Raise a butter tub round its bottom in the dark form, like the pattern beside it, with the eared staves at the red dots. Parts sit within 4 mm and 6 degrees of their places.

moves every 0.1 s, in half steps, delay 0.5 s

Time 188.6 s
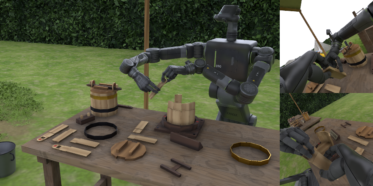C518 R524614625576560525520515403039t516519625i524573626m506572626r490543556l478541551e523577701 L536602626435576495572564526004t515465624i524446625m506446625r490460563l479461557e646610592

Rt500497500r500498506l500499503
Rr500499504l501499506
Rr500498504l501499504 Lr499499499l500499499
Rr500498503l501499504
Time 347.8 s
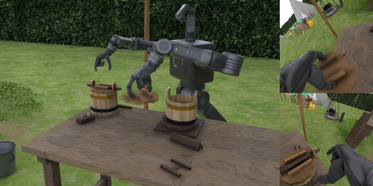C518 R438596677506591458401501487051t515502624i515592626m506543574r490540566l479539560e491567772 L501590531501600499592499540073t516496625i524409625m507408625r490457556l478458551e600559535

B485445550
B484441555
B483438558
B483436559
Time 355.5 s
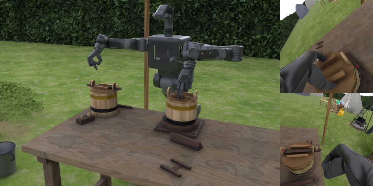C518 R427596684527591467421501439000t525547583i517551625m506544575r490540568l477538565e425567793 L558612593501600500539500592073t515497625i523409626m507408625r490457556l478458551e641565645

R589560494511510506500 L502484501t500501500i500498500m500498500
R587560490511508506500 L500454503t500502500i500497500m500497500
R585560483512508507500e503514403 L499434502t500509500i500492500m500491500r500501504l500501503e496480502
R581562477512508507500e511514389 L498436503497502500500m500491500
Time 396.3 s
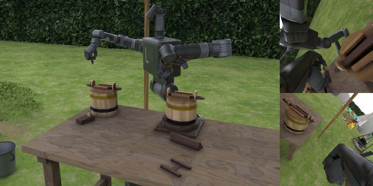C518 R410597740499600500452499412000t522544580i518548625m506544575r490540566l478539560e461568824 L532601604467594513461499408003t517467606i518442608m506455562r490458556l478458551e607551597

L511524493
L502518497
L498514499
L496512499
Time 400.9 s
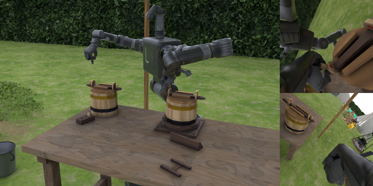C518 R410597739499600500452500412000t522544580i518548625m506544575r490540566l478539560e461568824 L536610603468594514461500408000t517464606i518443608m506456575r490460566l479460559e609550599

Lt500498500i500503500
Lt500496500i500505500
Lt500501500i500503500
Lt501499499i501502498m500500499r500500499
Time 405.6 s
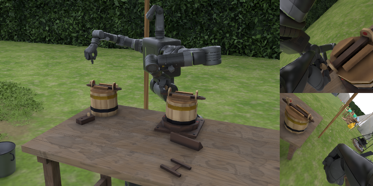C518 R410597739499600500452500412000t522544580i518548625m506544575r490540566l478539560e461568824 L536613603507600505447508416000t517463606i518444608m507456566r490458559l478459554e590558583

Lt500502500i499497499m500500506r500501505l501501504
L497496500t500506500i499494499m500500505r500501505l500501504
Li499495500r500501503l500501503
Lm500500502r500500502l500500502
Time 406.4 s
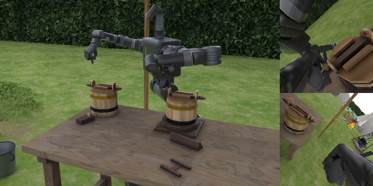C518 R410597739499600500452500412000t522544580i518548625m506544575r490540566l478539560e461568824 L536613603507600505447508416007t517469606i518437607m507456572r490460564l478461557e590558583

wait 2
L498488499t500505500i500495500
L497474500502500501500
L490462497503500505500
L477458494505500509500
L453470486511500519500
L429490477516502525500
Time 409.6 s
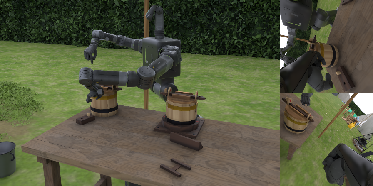C518 R410598739500600500452500412000t522544580i518548625m506544575r490540566l478539560e461568824 L431628604463588530437501422017t517476606i517430608m507456574r490460566l479461559e503589589

hold
hold
hold
hold
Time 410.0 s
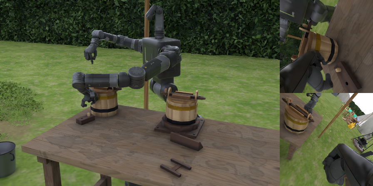C518 R410598739500600500452500412000t522544580i518548625m506544575r490540566l478539560e461568824 L423639614469592524436498423017t517476606i517430608m507456574r490460566l479461559e494590597

L503500500
L506500499
hold
hold
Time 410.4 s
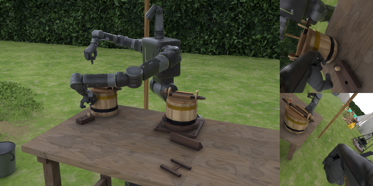C518 R410598739500600500452500412000t522544580i518548625m506544575r490540566l478539560e462568824 L422640615470593522436498423017t517476606i517430608m507456574r490460566l479461559e492590599

hold
hold
L502532497
L502562497
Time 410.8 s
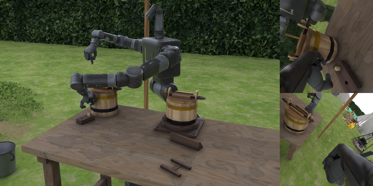C518 R410598739500600500452500412000t522544580i518548625m506544575r490540566l478539560e462568824 L422640615470593522436498423017t517476606i517430608m507456574r490460566l479461559e493590599

L502566497
L501544498499500502500t500497500i500503500
L503524500t500495500i500505500
L503510500i500505500
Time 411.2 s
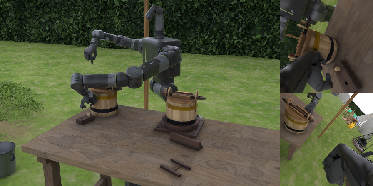C518 R410598739500600500452500412000t522544580i518548625m506544575r490540566l478539560e462568824 L423642614470593522436498423017t517476606i517430608m507456574r490460566l479461559e492591599

Li500505500
Li501505500
Lt500498500i501505500
L503498500t500497500i501505500
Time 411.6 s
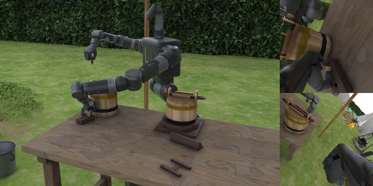C518 R410598739500600500452500412000t522544580i518548625m506544575r490540566l478539560e462568824 L423653614470593522436498423014t517473606i517433608m507456574r490460566l479461559e492595602

Lt500497500i500500499
Lt500499500i500501499
Lt500499499i500503498m500500499r500500499
L503494500t501497498i501506498m500500497r500500497l500500497
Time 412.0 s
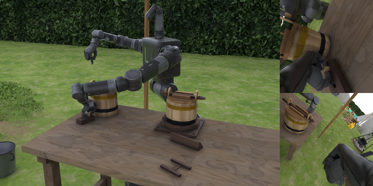C518 R410598739500600500452500412000t522544580i518548625m506544575r490540566l478539560e462568824 L423653614470593522436498423007t517470606i518439608m507456574r490460566l479461559e491595602

L503478500t501496498i501506498
L503462500t501495498i501506498m500500497r500500497l501500497
L501452498m500500497r500500497l501499498
L503454500m500500497l501499498e503478487
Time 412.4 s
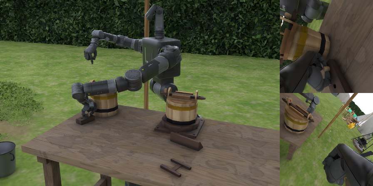C518 R410598739500600500452500412000t522544580i518548625m506544575r490540566l478539560e462568824 L423653614470593522436497423005t517469606i518440608m507456574r490460566l479461559e491595602

L503468500i501506497m500500497r500500497l500500498
Lm500500497l500500498
Lm500500497r500499497l500500498
L501498498
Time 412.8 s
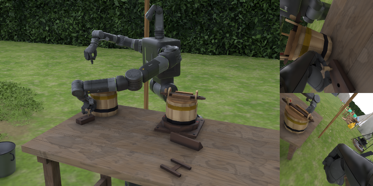C518 R410598739500600500452500412000t522544580i518548625m506544575r490540566l478539560e462568824 L423648614470593522436497423003t518467606i518441608m507456570r490460562l479461556e492594601

Lm500500497l500499498
R507480508498496499500 L508474493503504500500m500499498r499499498
R514452524497490498500 L518434486508510499500
R521426534497490498500 L530404478512514497500
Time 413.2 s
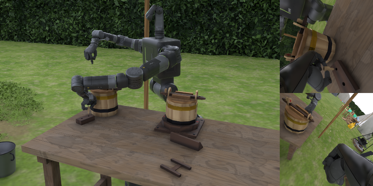C518 R410598739500600500452500412000t522544580i518548625m506544575r490540566l478539560e462568824 L423643614470593522436497423003t518467606i518441608m507456566r490460559l479460553e493591599

R522416533498492499500 L541398474512514497500t499497498m500500499r500498499l500499499
R516414522 L545398469510512497500e521458470
R507412511 L546400467510510497500e526438464
R502410497 L548402469507508498500e534422460
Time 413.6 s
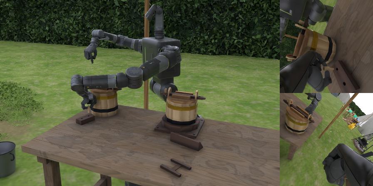C518 R411594741501600499455499411000t522544580i518548625m506544575r490540566l478539560e463567825 L424638613471592525434500425003t518467606i518441608m507455563r490459556l478459551e493589598

R497410488 L549402470507506498500e538412464
R493410479502502501500 L546406483503500500500e544418466
R493414474502504501500 L537414501497494500500e544438473
R491420473502508501500 L522434520489486501500
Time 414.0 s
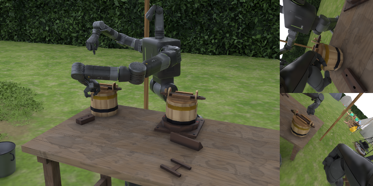C518 R413576747501600498458498409000t522544580i518548625m506544575r490540566l478539560e462565824 L433617608475590535427506432003t517467606i518441608m507455563r490457556l478458550e497580592

R490426474503510502500 L505462529482478504500
R492444481503508502500 L496484528482478504500
R497472490 L496494515
hold
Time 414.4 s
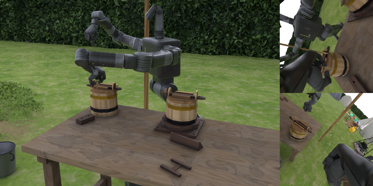C518 R412561744501600498457499410000t522544580i518548625m506544575r490540566l478539560e456560819 L440600604476590536427507432003t517467606i518441608m507455562r490457556l478458550e504567586

hold
hold
hold
hold
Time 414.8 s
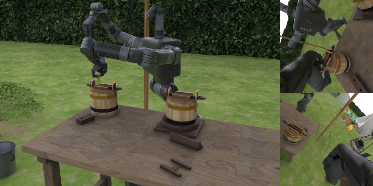C518 R410547739500600500452500412000t522544580i518548625m506544575r490540566l478539560e448552809 L441593609470593522436498423003t517467606i518441608m507455562r490457556l478458550e511560582

R506498499 L503500500
hold
R506496499
hold
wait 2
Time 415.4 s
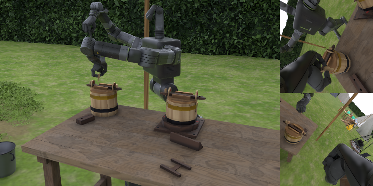C518 R410547739500600500453500412000t522544580i518548625m506544575r490540566l478539560e448552810 L441593609470593523436498423003t517467606i518441608m507455562r490457556l478458550e511560582

B497502503
B489507512
B477515526
B465523538
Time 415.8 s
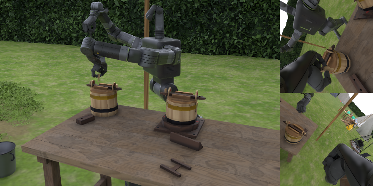C518 R411547739500600500453500412000t522544580i518548625m506544575r490540566l478539560e449552810 L441593609470593523436498423003t517467606i518441608m507455562r490457556l478458550e511560582

B456529547
B452531551
B452530551
B457527546
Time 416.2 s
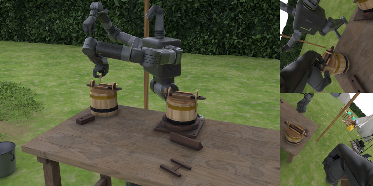C518 R412548736500600500455500411000t522544580i518548625m506544575r490540566l478539560e449552808 L445594607470593522438499422003t517467606i518441608m507455562r490457556l478458550e515560582

B467521537
B479514524
hold
hold
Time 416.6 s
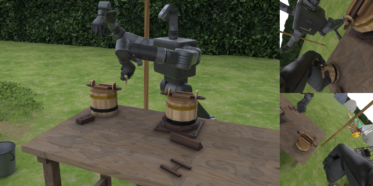C518 R435546713499600500468500405000t522544580i518548625m506544575r490540566l478539560e457552792 L486593590466593518450498413003t517467606i518441608m507455562r490457556l478458550e553560576

hold
hold
hold
hold
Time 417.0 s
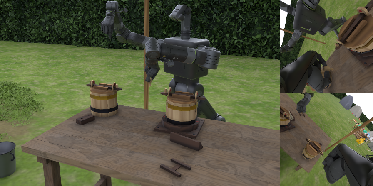C518 R450547701499600500477500403000t522544580i518548625m506544575r490540566l478539560e466552779 L513593584465592514459498409003t517467606i518441608m507455562r490457556l478458550e586560576

hold
hold
hold
L542502498498500506500
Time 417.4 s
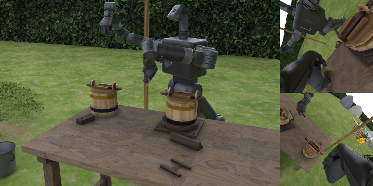C518 R446548701500600500477500403000t522544580i518548625m506544575r490540566l478539560e466552779 L509593584466593514458498409003t517467606i518441608m507455562r490457556l478458550e585560576

L586504494499500512500
L611504491499500512500
R510494500 L610502492498500509500
L605502493e603506502
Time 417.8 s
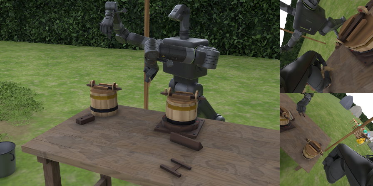C518 R448547701500600500477500403000t522544580i518548625m506544575r490540566l478539560e466552779 L511593584465593514458498409003t517467606i518441608m507455562r490457556l478458550e585560576

L602500493500500503500e599504509
L599498497
L601496498
L602496499502500497500
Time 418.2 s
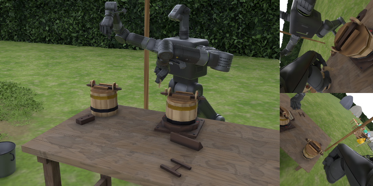C518 R448547702500600500477500403000t522544580i518548625m506544575r490540566l478539560e466552779 L527594582459590513459494409003t517467606i518441608m507455562r490457556l478458550e602563573

L603496502504498495500
L602506503503498492500
L595516506503498490500
L576530506503498487500
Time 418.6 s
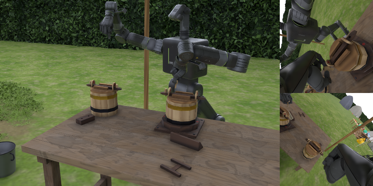C518 R448547701500600500477500403000t522544580i518548625m506544575r490540566l478539560e466552779 L550594581457589512459493409003t517467606i518441608m507455562r490457556l478458550e627565576

L555538505504498485500
L529528502
hold
L500500500
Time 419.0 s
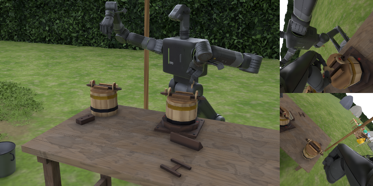C518 R448547701500600500477500403000t522544580i518548625m506544575r490540566l478539560e466552779 L569595582460591513460495408003t517467606i518441608m507455562r490457556l478458550e640567581

hold
hold
hold
hold
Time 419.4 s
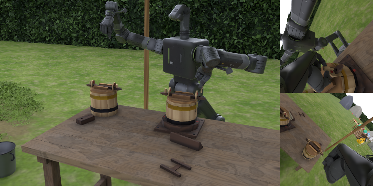C518 R448547702500600500477500403000t522544580i518548625m506544575r490540566l478539560e466552779 L579601583466593515461500408003t517467606i518441608m507455562r490457556l478458550e649569586

L497498500
hold
L497498500
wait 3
L496506505501500498500
L495514509504500498500
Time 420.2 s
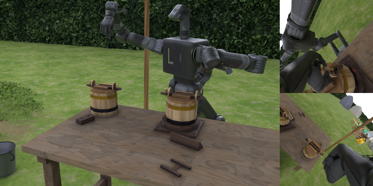C518 R448547702500600500477500403000t522544580i518548625m506544575r490540566l478539560e466552779 L579601583466593515461500408003t517467606i518441608m507455562r490457556l478458550e649569586

L495520509
L496518505
L499510502
hold
L500500500
hold
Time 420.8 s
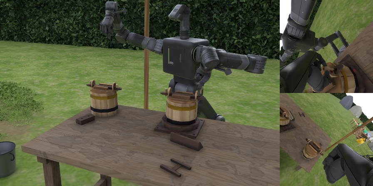C518 R448547702500600500477500403000t522544580i518548625m506544575r490540566l478539560e466552779 L578603584467593516461502408003t517467606i518441608m507455562r490457556l478458550e648569586

hold
L498500499
L498502499
L498504499
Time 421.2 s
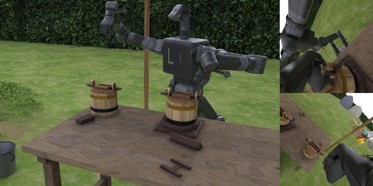C518 R448547702500600500477500403000t522544580i518548625m506544575r490540566l478539560e466552779 L578606584467593516461502408003t517467606i518441608m507455562r490457556l478458550e649569586

L499506502
L499506502
L500506500
Lt500498499i502507496
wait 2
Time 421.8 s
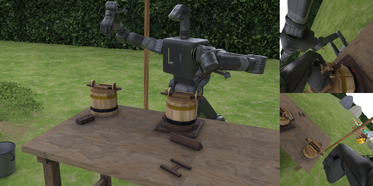C518 R448547702500600500477500403000t522544580i518548625m506544575r490540566l478539560e466552779 L578606584467593516461502408003t517467606i518441608m507455562r490457556l478458550e648569586

L499504502
L499512502
L500516500
L500516500
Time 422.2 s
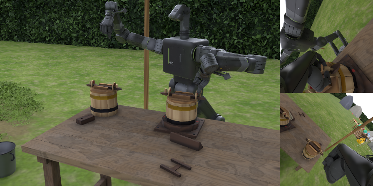C518 R448547702500600500477500403000t522544580i518548625m506544575r490540566l478539560e466552779 L578608584467593516461502408003t517467606i518441608m507455562r490457556l478458550e648569586

L499512502
L499510502
hold
hold
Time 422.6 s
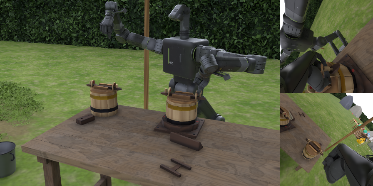C518 R448547702500600500477500403000t522544580i518548625m506544575r490540566l478539560e466552779 L578609584467593516461502408003t517467606i519441608m507455562r490457556l478458550e649569586

L497498500
hold
hold
Lt500499499i500504498
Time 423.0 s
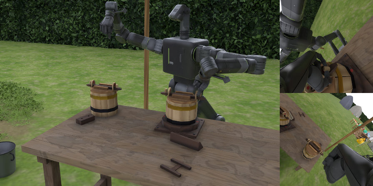C518 R448547702500600500477500403000t522544580i518548625m506544575r490540566l478539560e466552779 L578612584467593516461502408003t517467606i519441608m507455562r490457556l478458550e649570586

Lt499500500i500501500
Lt500501500i500499500
Lt500502500i500498500
Lt500503500
